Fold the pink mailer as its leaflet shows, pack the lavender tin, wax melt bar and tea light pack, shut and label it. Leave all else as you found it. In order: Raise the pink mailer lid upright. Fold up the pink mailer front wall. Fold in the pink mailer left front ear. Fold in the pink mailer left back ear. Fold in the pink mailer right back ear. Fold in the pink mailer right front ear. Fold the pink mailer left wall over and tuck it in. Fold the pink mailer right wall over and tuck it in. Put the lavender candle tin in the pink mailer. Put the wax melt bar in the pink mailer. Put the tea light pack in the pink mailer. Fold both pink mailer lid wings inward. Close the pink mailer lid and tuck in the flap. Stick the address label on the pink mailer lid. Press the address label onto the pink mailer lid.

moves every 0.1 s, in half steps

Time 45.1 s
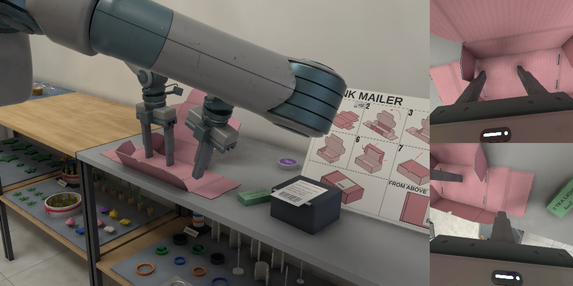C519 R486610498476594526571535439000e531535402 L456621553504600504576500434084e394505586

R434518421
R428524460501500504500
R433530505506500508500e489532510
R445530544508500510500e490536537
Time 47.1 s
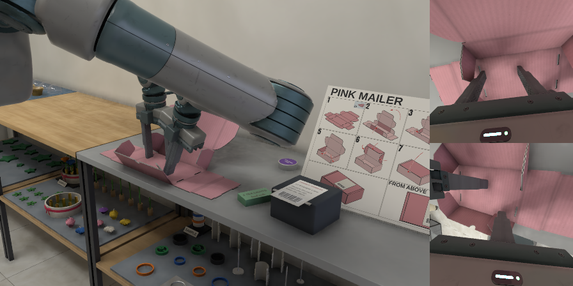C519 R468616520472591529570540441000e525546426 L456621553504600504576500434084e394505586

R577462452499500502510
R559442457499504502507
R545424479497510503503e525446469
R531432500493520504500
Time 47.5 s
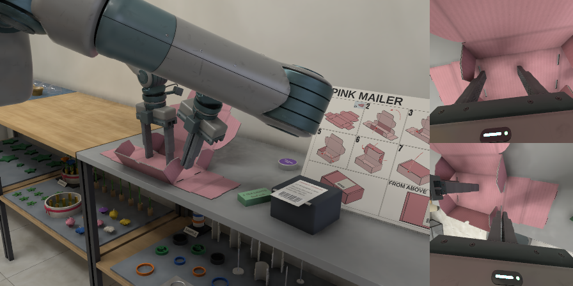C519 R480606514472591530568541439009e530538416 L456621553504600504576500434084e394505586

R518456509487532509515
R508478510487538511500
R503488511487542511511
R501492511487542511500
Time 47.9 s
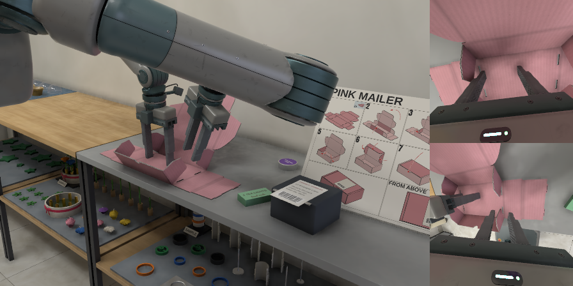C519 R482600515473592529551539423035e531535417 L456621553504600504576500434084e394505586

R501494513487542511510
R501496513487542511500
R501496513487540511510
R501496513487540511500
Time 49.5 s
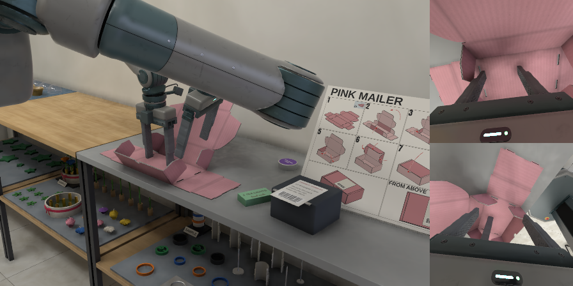C519 R482598523475594524452510413118e529539427 L456621553504600504576500434084e394505586

R501500513487538511500
R500498508492528508500
hold
hold
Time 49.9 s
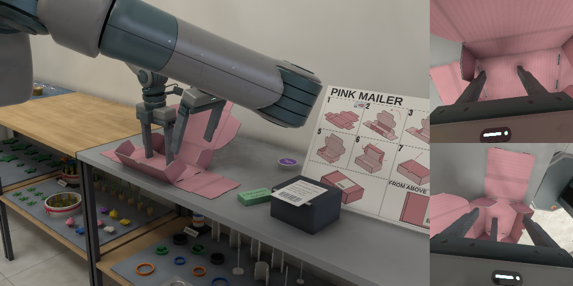C519 R482598524474594523435501424118e528539429 L456621553504600504576500434084e394505586

hold
R502502501
R502504501500498500510
R504520499498498499500
R505534497
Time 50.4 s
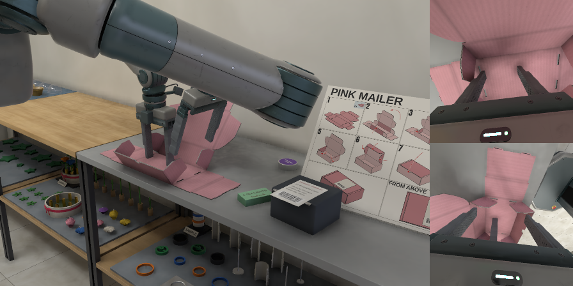C519 R482598524474594523434501425128e528540429 L456621553504600504576500434084e394505586

R505538497
R502532499
R502524501
R502522501 L499528498501500498464
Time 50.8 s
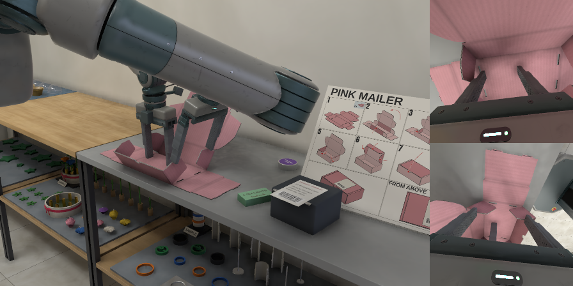C519 R483604524474594522435500424128e527542429 L456621553504600504576500434084e394505586

R502518501 L492494498495500497500
R501518498 L486450498487500495460
Re497508497 L474410497480502491460e423448542
Re496506499 L456380503478502488460e397430547
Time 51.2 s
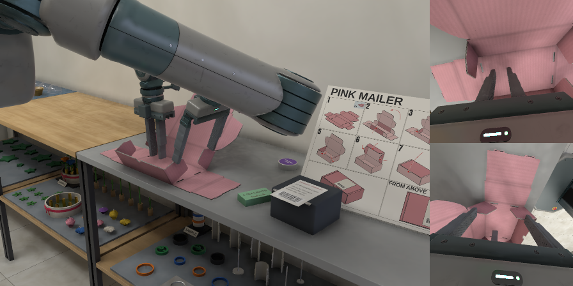C519 R484604525474594523434500425128e527542428 L455614553506600498575494434016e387502589

L432386513480500489484e383434546
L421406527486500490500
L409442549491500494500
L400478565
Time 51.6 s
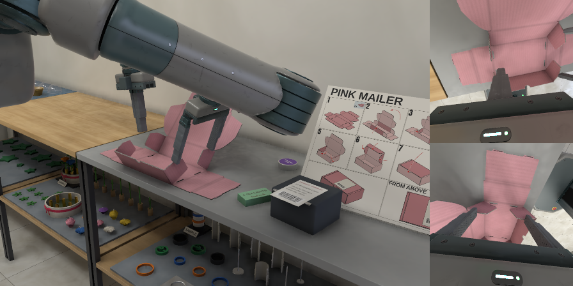C519 R483604524474594523435500424128e527542428 L442597557513599489574483435000e365491597

L395504576e381500519
L397518578501500502500e389506512
L406542577506500508500e428510506
L418566569512500516500e455536505
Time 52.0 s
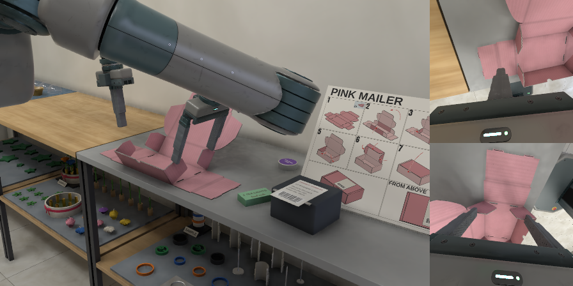C519 R483604524474594523435500424128e527542428 L426598570513599489574483435000e344492600

L429586564518500519500e487556503
L440592557517500521500
L459566539512500516500
L481532518508500508500
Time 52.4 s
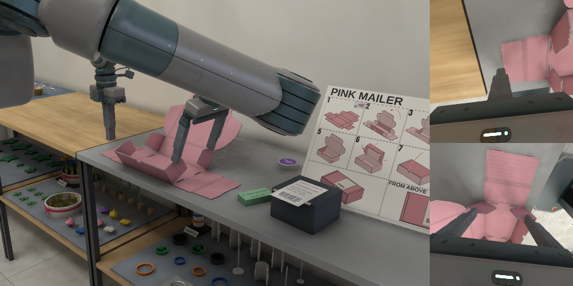C519 R483604524474594523435500424128e528542428 L412614581501600498575498434000e343500600

hold
hold
hold
hold
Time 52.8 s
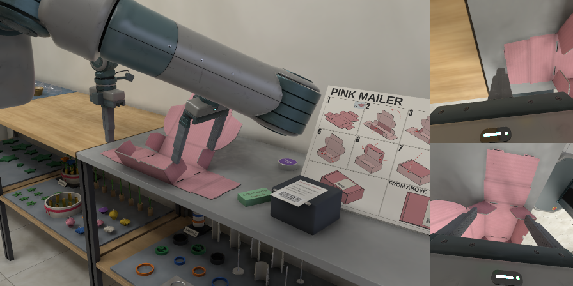C519 R483604524474594523435500424128e528542428 L412615582500600500575500434000e344501600

hold
hold
L501500496
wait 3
L499520496
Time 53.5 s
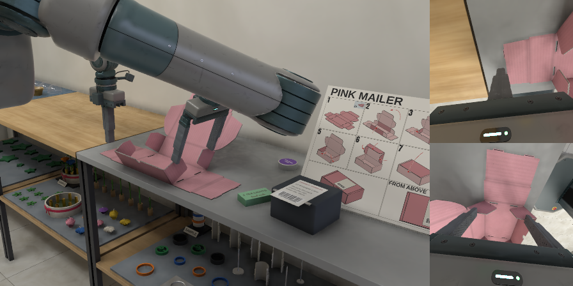C519 R483604524474594523435500424128e527542428 L412615582500600500575500434000e344501600

L500540494501498498500
L505540489
L509522488499500498500
L511498490488500489500
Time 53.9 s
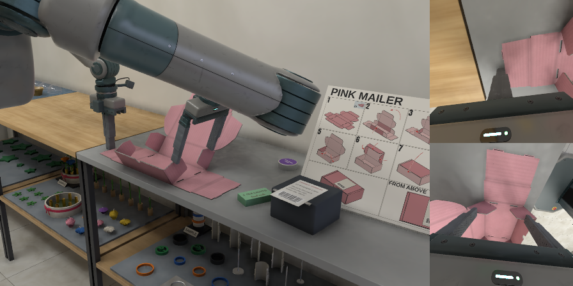C519 R483604524474594523435500424128e527542428 L413621580500600500576500435000e346505600

L508480494479500476500
L508466494474500464500
L510458492475498460500e398500494
L513456489478498457500e404504489
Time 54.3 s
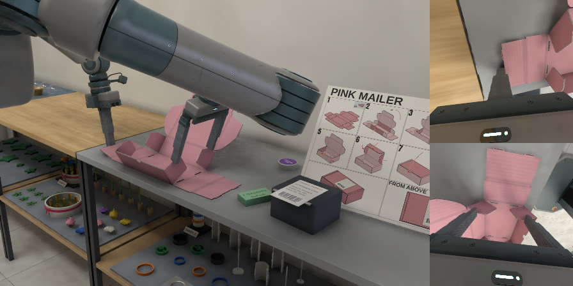C519 R483604525474594523435500424128e527542428 L413617580517598487574478436000e331506599

L516456488482496458500
L518460486483494456500
L521462485482492458500
L523472483481494462500
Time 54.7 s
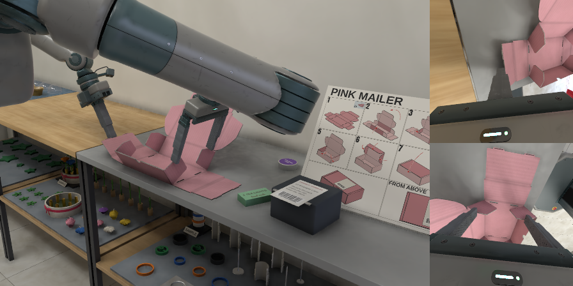C519 R483604524474594523435500424128e527542428 L416610578541588477567454442000e315507596

L528484480482496466500
L530502479484498473500
L533516478489498480500
R500520494 L531522475492498490500
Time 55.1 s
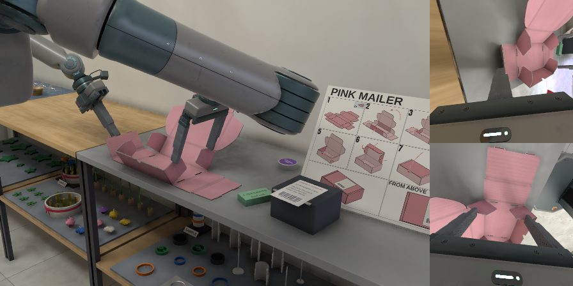C519 R483604524474594523435500424128e527542428 L420609575556577470559438449000e310513594

R498520493499498498463 L530526471
R496524493 L529504475499500498500e531502508
R496526491499500498460 L526484474
R496526491498500499478 L525464469
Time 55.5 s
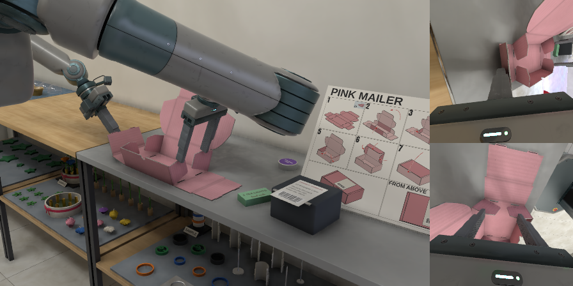C519 R482605525475594524435502424086e527542428 L425611571558576469558435450000e314514595

R498528491496500501474 L528454464
R498526493 L532458455503500505500
R499524496 L535470451506500508500
L527484461506500508500
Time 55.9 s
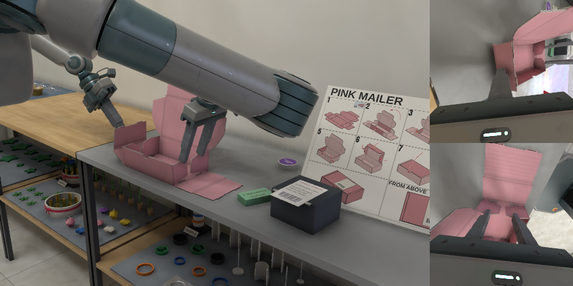C519 R482606524474594524436501424059e527543428 L430604565556577470559437449000e320509597

hold
hold
R502522494494502498490 L501500496
hold
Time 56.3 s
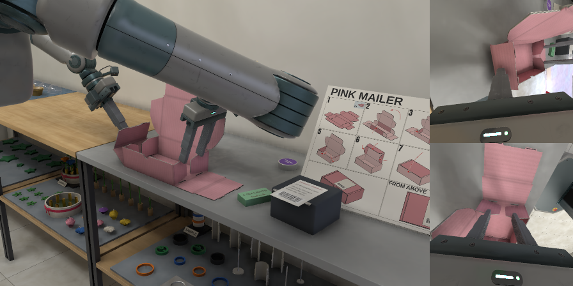C519 R482607524474594524436501424047e527543428 L431603562555579472560439448000e322509598

hold
hold
hold
hold
L501510490497500497540
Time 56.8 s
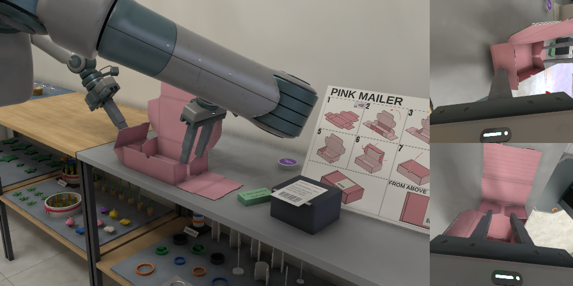C519 R482607524474594523435501424048e527543428 L431603562555579471560439448000e322509598

L503518482493498494540
L513520474495498495528
L523512469501500502505
L527502468510502511500
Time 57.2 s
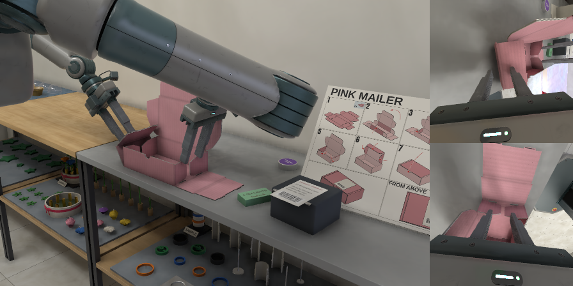C519 R482607524474594523435501424048e527543428 L433606560558576470559436451046e324512598

L527494468514502518500e566492509
L528492470519500523500
L532490471522500526507
L534492472524500527500
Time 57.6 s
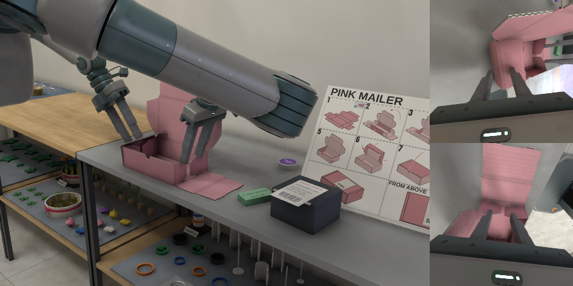C519 R482607524474594523435501424048e527544428 L438605554547585478566449444050e336511599

L534496472526500527510
L529510477531498525500
L521524485536494520496
L510530494542494515500
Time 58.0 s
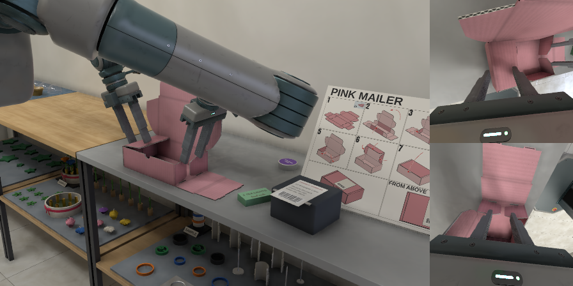C519 R482607524474594523435501424048e527543428 L443606550534594494573470438055e356510598

L502530501543494509500e593522477
L498528506545494501497e581528476
L494528507544494497494
L495528505543496493500
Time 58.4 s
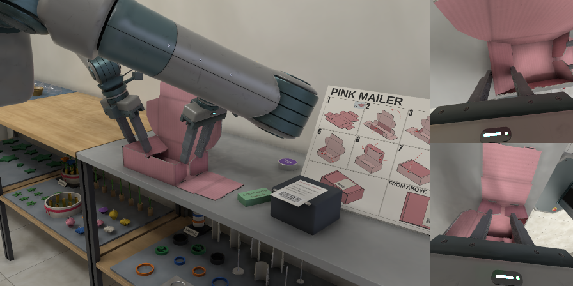C519 R482607524474594523435501424048e527543428 L443611551531593521576489436050e371515594

L495526503542498490497
L495522503531498492500
L492518506520500493492
L489516510512500495500
